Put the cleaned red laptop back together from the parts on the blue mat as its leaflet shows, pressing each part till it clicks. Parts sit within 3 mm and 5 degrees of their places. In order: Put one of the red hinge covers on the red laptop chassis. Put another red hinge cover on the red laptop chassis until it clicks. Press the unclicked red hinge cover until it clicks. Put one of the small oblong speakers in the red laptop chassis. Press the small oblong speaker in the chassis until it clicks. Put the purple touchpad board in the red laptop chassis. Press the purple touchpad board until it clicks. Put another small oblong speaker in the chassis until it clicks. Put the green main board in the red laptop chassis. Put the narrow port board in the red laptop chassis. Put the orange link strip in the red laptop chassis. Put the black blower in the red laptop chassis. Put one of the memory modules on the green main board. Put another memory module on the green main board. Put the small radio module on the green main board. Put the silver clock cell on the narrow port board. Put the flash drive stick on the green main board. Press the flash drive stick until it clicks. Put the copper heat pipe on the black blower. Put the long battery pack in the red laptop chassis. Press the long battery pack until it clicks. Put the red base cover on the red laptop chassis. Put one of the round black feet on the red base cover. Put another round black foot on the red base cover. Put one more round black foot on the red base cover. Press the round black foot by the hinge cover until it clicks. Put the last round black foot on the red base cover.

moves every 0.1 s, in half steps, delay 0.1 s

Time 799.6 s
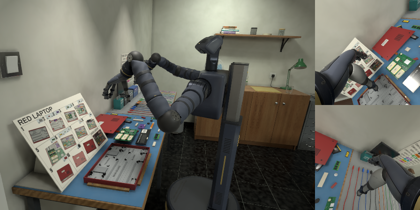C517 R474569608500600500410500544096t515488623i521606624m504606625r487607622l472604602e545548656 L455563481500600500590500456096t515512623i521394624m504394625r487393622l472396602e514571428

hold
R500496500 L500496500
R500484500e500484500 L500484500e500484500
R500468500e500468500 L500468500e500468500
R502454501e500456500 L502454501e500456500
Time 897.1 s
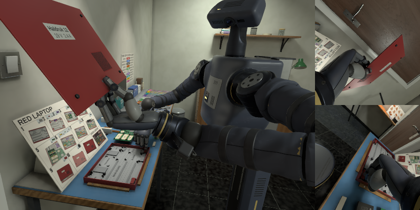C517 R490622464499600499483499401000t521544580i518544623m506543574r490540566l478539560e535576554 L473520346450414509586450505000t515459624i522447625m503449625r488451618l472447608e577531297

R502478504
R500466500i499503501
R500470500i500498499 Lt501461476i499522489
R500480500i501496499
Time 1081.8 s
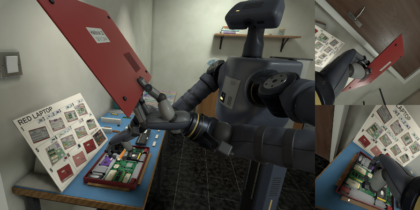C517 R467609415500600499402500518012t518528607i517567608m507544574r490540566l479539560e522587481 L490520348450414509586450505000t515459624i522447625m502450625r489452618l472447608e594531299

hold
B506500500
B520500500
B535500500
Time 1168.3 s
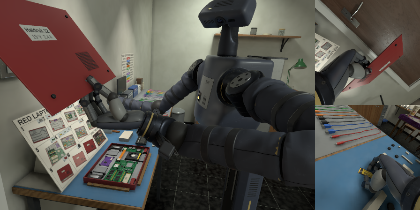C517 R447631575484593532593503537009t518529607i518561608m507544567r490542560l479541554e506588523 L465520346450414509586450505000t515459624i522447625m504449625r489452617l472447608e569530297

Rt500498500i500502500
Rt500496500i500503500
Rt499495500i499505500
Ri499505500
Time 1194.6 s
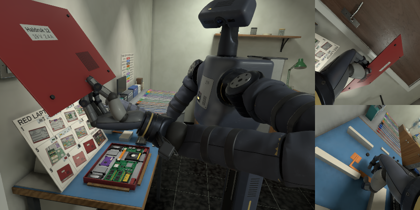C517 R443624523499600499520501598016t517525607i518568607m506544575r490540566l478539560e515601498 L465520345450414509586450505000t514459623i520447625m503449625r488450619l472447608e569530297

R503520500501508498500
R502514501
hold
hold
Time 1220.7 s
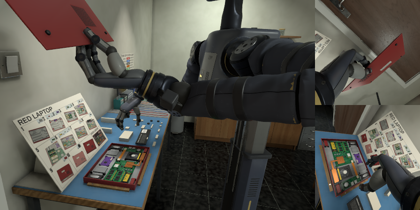C517 R470593468503600501411503454069t515505624i524589626m506589626r490540566l479540559e542577532 L465497346450414509586450505000t516459624i522447625m505449625r489452619l472447608e569508297

R514518584500536503500 Lm501512493
R522524583500536503500
R531528581500534503500e588488517 Lm502514492
R540538579502534501500e596486506
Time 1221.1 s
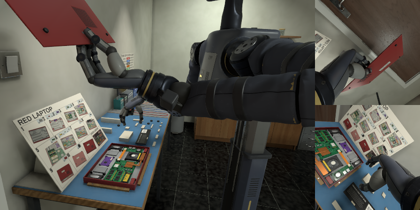C517 R473597487502600499402501480069t515505624i524588626m506589626r490540566l479540559e560575538 L465497346450414509586450505000t515459624i521447625m502450625r489453618l472447608e569508297

R546548575502534501500
R546558565502530501500 Li498523487m500511494
R543566553502524501500
R530566536502516501500
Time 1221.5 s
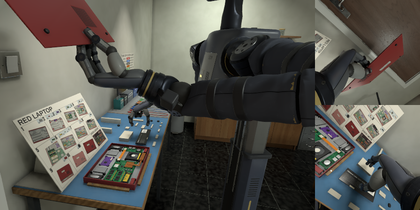C517 R481607501501600499400501502068t515505624i524588626m506589626r490540566l479540559e576572538 L465497346450414509586450505000t515459624i521447625m505449625r489452618l472447608e569508297

R517560518502508501500 Lm502513493
R507544508
R503530502
R503516500 Lm503514492
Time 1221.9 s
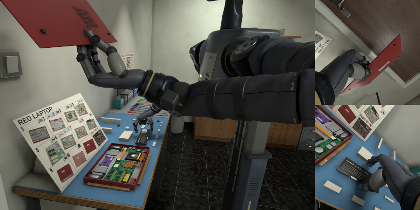C517 R486620507500600500400500510068t515505624i524588626m506589626r490540566l479540559e585571534 L465497346450414509586450505000t515459624i520447625m502450625r489453618l472447608e569508297

R501506498500502500500
R500500500
Lt502461476m501511493
hold
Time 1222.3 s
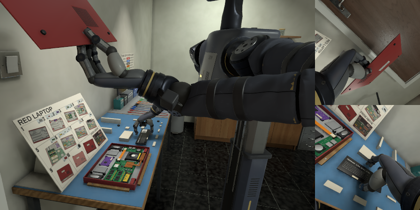C517 R486621506500600500401500511068t515505624i524588626m506589626r490540566l479540559e585571533 L465497346450414509586450505000t515459624i520447624m505450625r489453618l472447608e569508297

hold
R499510504 Lm502513493r500501499
R498520509500502500500
R498520506
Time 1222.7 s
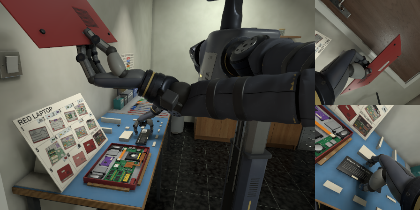C517 R486623507500600500401500511068t515505624i524588626m506589626r490540566l479540559e585571533 L465497346450414509586450505000t515459624i520447625m503450625r489453618l472447608e569508297

R499516502
hold
R500502500
hold
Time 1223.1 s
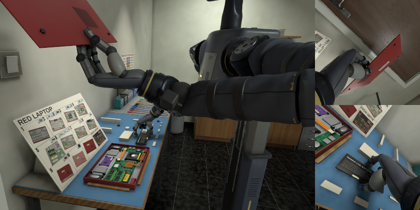C517 R485626508500600500401500511068t515505624i524588626m506589626r490540566l479540559e585572532 L465497346450414509586450505000t515459624i520447625m503450625r489453618l472447608e569508297

hold
Rt500506500i500496500m500495500
hold
Rt500506500i500496500m500495500
Rt500505500i500495500m500495500
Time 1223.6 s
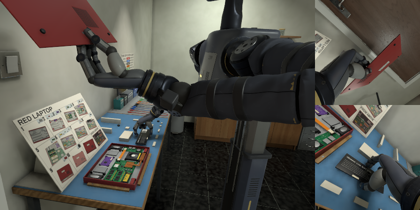C517 R485626508500600500401500511060t515509624i524585626m506585626r490540566l479540559e585572532 L465497346450414509586450505000t515459624i520447625m503450625r489453618l472447608e569508297

Rt500500501m500495500
Rt500499500i500495500m500495500
Rt500504500i500499500m500498499
Rt501514499i500497500m500496499r500501498l500500498 Lt501461476m503514492r500501500
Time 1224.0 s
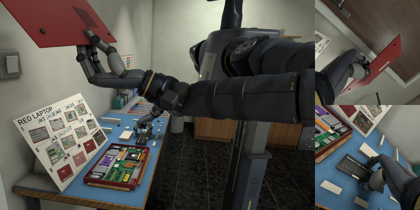C517 R485626508500600500401500511056t515509624i524580626m506580626r490540566l479540559e585572532 L465497346450414509586450505000t515459624i520447625m503450625r489453618l472447608e569508297

Rt501522497i499494499m500493498r500500497
Rt501522497i499491499m500491498r500500497l501500497
Rt501522497i499489499m500489498r500500497
Rt501521497r500500497l501500498
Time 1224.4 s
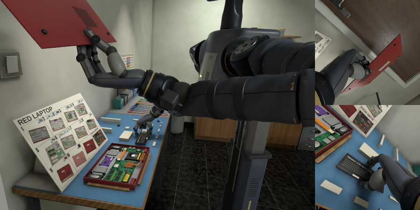C517 R485626508500600500401500511053t515513624i524581625m506581625r490540563l479540556e585572532 L465497346450414509586450505000t515459624i520447625m503450625r488452618l472447608e569508297

Rr500500497l500500498
Rr500500497l500500498
hold
R500494500r500501497l500501498
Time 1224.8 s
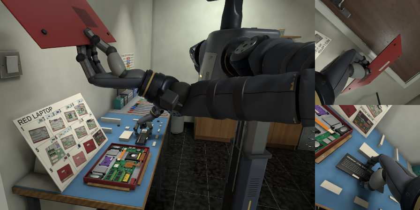C517 R485626508500600500401500511052t515513624i524581626m506581625r490540559l479540554e585572532 L465497346450414509586450505000t515459624i520447625m503450625r488452619l472447608e569508297

R500484500
R494472491
R485464476500500503500r500501499l500501498
R476464456
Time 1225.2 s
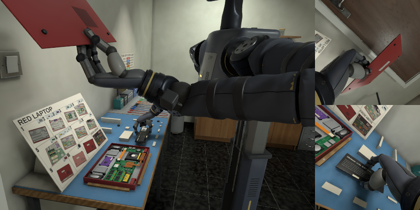C517 R484622506500600500401500511052t515513624i524581626m506581625r490541557l479541552e585572532 L465497346450414509586450505000t515459624i520447625m503450625r488452619l472447608e569508297

R463468436500502503500
R454476422502502504500r499501499
R449482416501502506500
R450486414501502506500
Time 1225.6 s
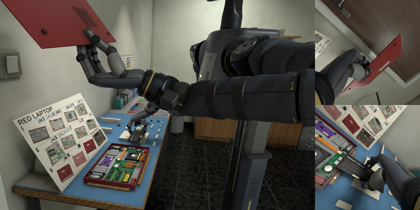C517 R475615489496600501401496513052t515513624i524581626m506581625r490542556l478542551e573582519 L465497346450414509586450505000t515459624i520447625m503450625r488452619l472447608e569508297

R450490414501502506500e439532435
R450492414501500506500e432522453
R450494414501500506500e427514467
R450498414499502504500e417506480
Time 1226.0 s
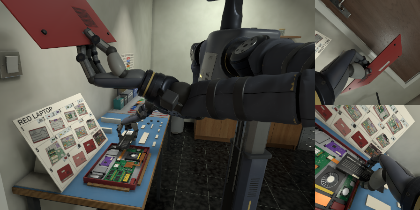C517 R464614469492600502401492514052t515513624i524581626m506581625r490542556l478542551e558588507 L465497346450414509586450505000t515459624i520447625m503450625r488452619l472447608e569508297

R450500414499502504500e409500488
R452502418501502506500e405494493
R455504420501502506500e406488491
R459506428499500504500e416484488
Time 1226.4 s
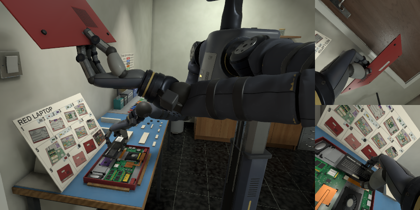C517 R455614452489599503402489515052t515513624i524581626m506581625r490542556l478542551e543587504 L465497346450414509586450505000t515459624i520447625m503450625r488452619l472447608e569508297

R465510443499500504500e441488478
R478514463e471494475
R492516481
R499514494
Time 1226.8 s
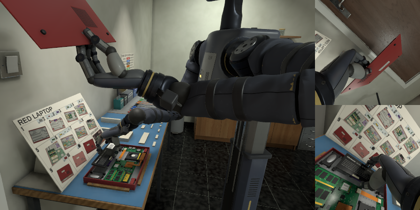C517 R448618441487599503402486516052t515513624i524581626m506581625r490542556l478542551e530585499 L465497346450414509586450505000t515459624i520447625m503450625r488452619l472447608e569508297

hold
hold
hold
hold
hold
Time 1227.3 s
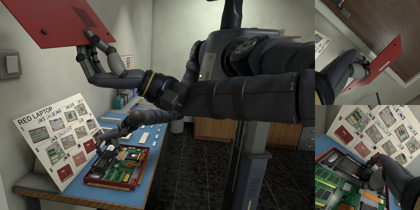C517 R449619441487599502402486516052t515513624i524581626m506581625r490542556l478542551e530585499 L465497346450414509586450505000t515459624i520447625m503450625r488452619l472447608e569508297

R499506502502502501500
R497512500504502501500
R498512499
R500508500
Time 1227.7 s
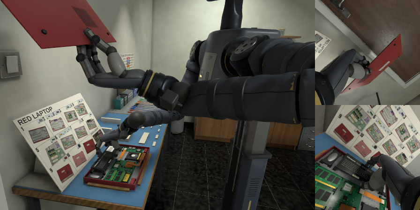C517 R448621441486599504402486516052t515513624i524581626m506581625r490542556l478542551e530585498 L465497346450414509586450505000t515459624i520447625m503450625r488452619l472447608e569508297

hold
hold
R500500500
hold
hold
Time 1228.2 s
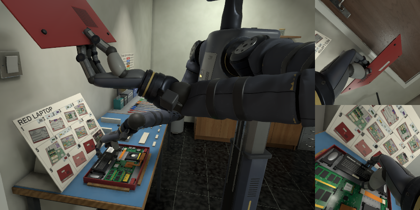C517 R448622441486599504402486516052t515513624i524581626m506581625r490542556l478542551e530585498 L465497346450414509586450505000t515459624i520447625m503450625r488452619l472447608e569508297

hold
R503494500
R502492501
R502494501503502500500
R500498500503504500500
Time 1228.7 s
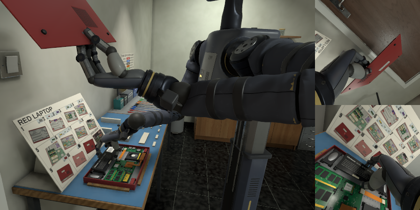C517 R448621441486599505402486516052t515513624i524581626m506581625r490542556l478542551e530585498 L465497346450414509586450505000t515459624i520447625m503450625r488452619l472447608e569508297

R500500500503504500500
hold
R502498501503502500500
R502498501504504498500
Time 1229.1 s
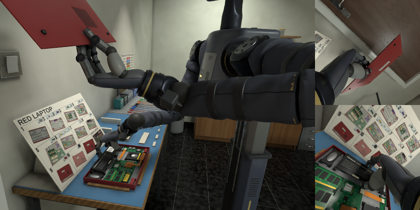C517 R448621441487599507403486518052t515513624i524581626m506581625r490542556l478542551e530585496 L465497346450414509586450505000t515459624i520447625m503450625r488452619l472447608e569508297

hold
R500500500503502500500
R500502500
R500502500
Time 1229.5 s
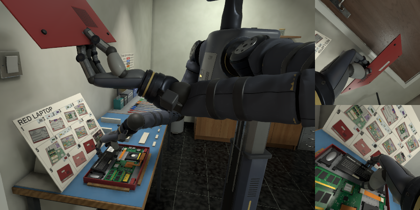C517 R448621441488599510403486520052t515513624i524581626m506581625r490542556l478542551e529585495 L465497346450414509586450505000t515459624i520447625m503450625r488452619l472447608e569508297

R500502503
R502500501500502500500
hold
hold
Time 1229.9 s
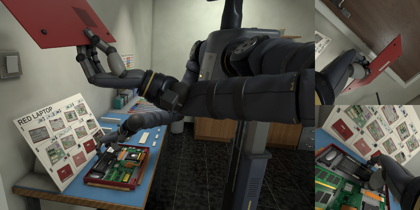C517 R448622441488599510403486521052t515513624i524581626m506581625r490542556l478542551e529585495 L465497346450414509586450505000t515459624i520447625m503450625r488452619l472447608e569508297

hold
R499500502t501511499i500495500m500494499
Rt501500500i500499500m500499500
Rt500499500i500502500m500502500
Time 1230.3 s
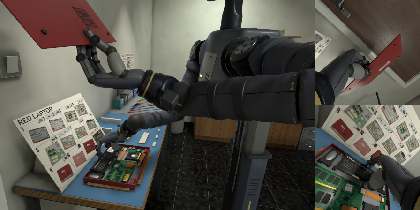C517 R448622441488599510403486521053t515512624i524581626m506581626r490542556l478542551e529585495 L465497346450414509586450505000t515459624i520447625m503450625r488452619l472447608e569508297

Rt500498500i500503500m500503500
Rt500498500i500504500m500504500
Ri500502500
R500496500r500499501l500499501
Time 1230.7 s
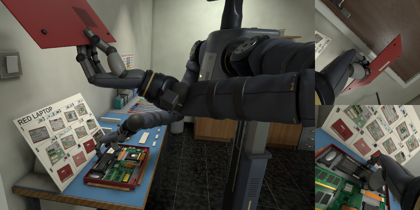C517 R448622441488599510403486521060t515509625i524584626m506584626r490542556l478542551e529585495 L465497346450414509586450505000t515459624i520447625m503450625r488452619l472447608e569508297

R500488500r500497503
R503486500r500499506l501498505
Rl501499504
Rt500501500r500500503
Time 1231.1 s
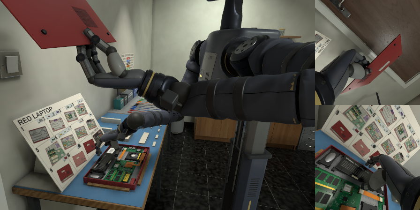C517 R448620441488599510403486521061t515509625i524584626m506585626r490540561l479540555e529585495 L465497346450414509586450505000t515459624i520447625m503450625r488452619l472447608e569508297

Rr500500502l500500502
Rr500500502
R499500502497500498500t500508500i500492500m500491500r500500504l500499504
R497500500495500494500t500511500i500489500m500488500
R497498500493500492500t500511500i500488500m500488500
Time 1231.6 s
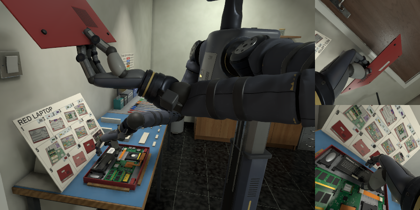C517 R448620441489599508403488521052t515513625i524580626m506580626r490540565l478539558e529585495 L465497346450414509586450505000t515459624i520447625m503450625r488452619l472447608e569508297

R497498500493500492500t500511500i500494500m500494500
R499500502493500492500t500503500i500494500m500494500e490496507
R499500502495500494500t500503499i499496499m500496499
R499500502496500495500t501507498i499493499m500493498r500500498l501501498e486494512
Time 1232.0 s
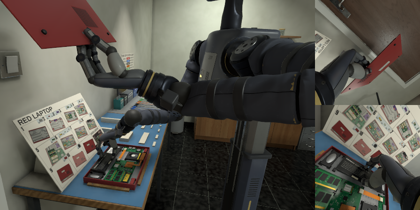C517 R448620441495600504403494521032t515523625i524571626m506571626r490540566l478539560e528584495 L465497346450414509586450505000t515459624i520447625m503450625r488452619l472447608e569508297

R498500499496500495500t501509498i499493499m500494498r500500497e482492514 Lt501461476r499500500
R500500500496500495500t500501500i500500501m500500501r501500500l501500500e486494512
R499500502496500495500t500505500i500498500m500498500r500500501
R499502502495500496500t499497501i501503500m500503501
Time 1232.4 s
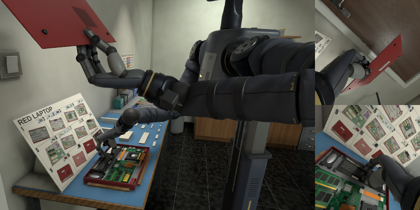C517 R448620441499600501402499522021t516529623i523565625m506565625r490540565l479539559e524583497 L465497346450414509586450505000t514459624i520447625m503450625r487452619l472447608e569508297

R500506500l500500501
R500510500
R501512498t500497501
R503518500i500503501m500502501
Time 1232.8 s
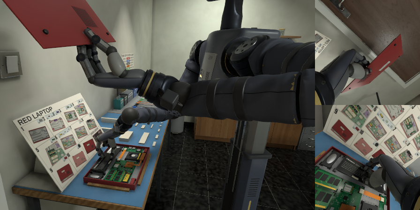C517 R448620441500600500402500522022t515528624i524565625m506566625r490540566l479539560e524583497 L465497346450414509586450505000t514459624i520447625m503450625r487452619l472447608e569508297

R503522500t500497501
R502526501t500496501m500503501
R502530501i500504501
Rm501504502
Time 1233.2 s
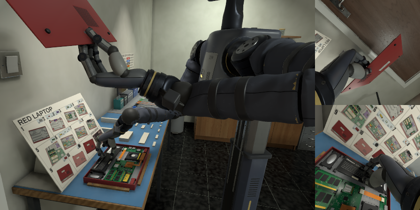C517 R448620441499600499402499522022t514528624i523565624m506565624r490540566l479539560e524583497 L466497346450414509587450505000t514459624i520447625m503450625r487452619l472447608e569508297

Rt501496501i501506502
Rm501505502
Rt501495501i501507502
Rm501505502
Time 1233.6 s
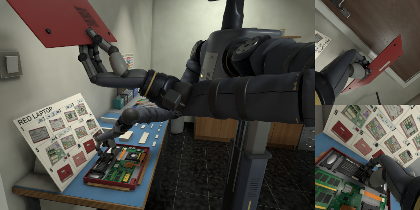C517 R447620441499600499402499522022t514528624i523565625m506566624r490540566l479539560e524583497 L466497346450414509587450505000t514459624i520447625m503450625r487452619l472447608e569508297

R503532502i502508502m500506503
R503534502t502494502
Ri502509502
Ri502509502m500507503
Ri502510502
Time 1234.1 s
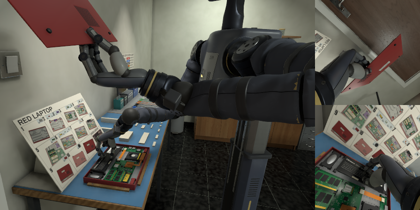C517 R448620441499600499402499522022t514528624i523565625m506566625r490540566l479539560e524583497 L466497346450414509587450505000t514459624i520447625m503450625r487452619l472447608e569508297

Rt502493501
Rt503492501i502510502
R503528502i502511502m500508503
R502514501
R502500501t503491502
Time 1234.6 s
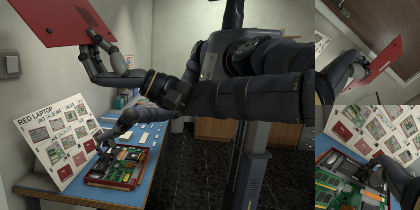C517 R448620441499600499402499522024t515528624i524567626m506567625r490540566l479539560e524583497 L466497346450414509587450505000t514459624i520447625m503450625r487452619l472447608e569508297

R500484503t502493501
R500474503t499501500i501502500m501504501
R500474500t498505499i499494499m500497499
R501484498t498506499i498492499m500494498
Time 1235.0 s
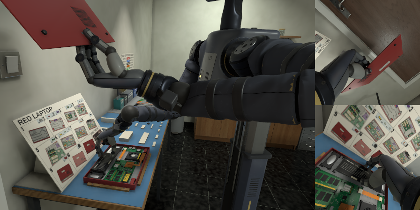C517 R448616441500600500402500522038t517521625i525575627m507574628r490540566l479539560e524583497 L465497346450414509586450505000t514459624i520447625m503450625r487452619l472447608e569508297

hold
Ri499497499
hold
hold
